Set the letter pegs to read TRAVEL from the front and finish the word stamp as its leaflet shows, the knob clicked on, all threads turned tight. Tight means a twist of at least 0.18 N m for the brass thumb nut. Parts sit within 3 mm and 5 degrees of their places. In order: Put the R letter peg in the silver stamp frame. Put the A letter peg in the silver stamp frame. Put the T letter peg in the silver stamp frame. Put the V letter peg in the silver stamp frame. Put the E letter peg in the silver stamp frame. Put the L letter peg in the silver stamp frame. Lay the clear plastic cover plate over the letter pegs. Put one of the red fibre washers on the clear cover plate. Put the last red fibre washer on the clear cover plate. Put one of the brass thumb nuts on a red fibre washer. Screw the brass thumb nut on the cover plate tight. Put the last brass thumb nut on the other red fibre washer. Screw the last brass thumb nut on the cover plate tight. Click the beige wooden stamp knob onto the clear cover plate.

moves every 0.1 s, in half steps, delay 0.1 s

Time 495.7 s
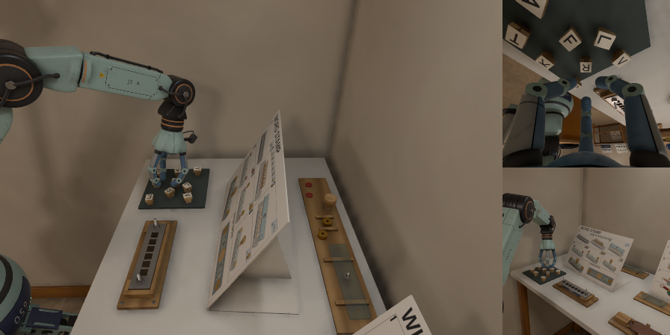C535 R442635429481594472544483412034t500475646i521512647m479512647e388549397

R500512500
hold
hold
hold
R501508502
R502516503500502500500
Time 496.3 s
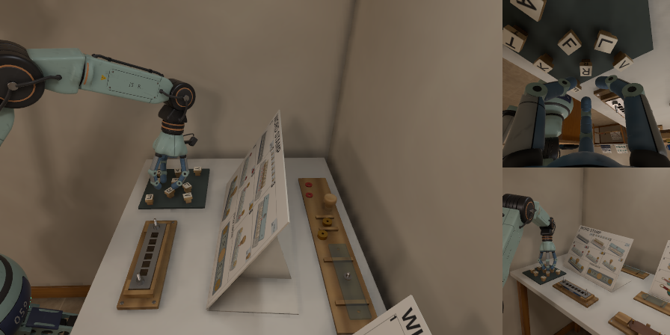C535 R442637429481594472544483412034t500475646i521512647m479512647e388549397

R502524503
R501526502
R500524500
R500518500
R500510500
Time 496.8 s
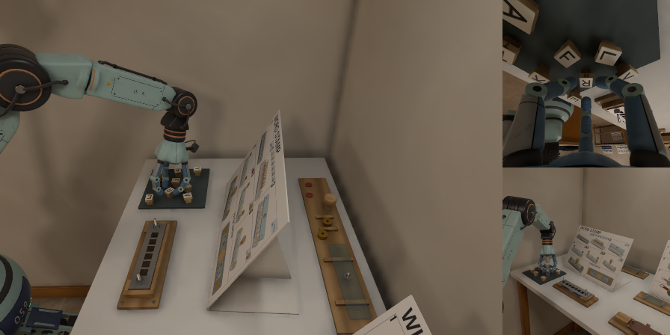C535 R442643429480594472543483412034t500475646i521512647m479512647e390551399

R500504500
hold
Rt500511501i491495500m509495500
Rt500502499i496498498m504498498
Rt500503500i496498500m504498500
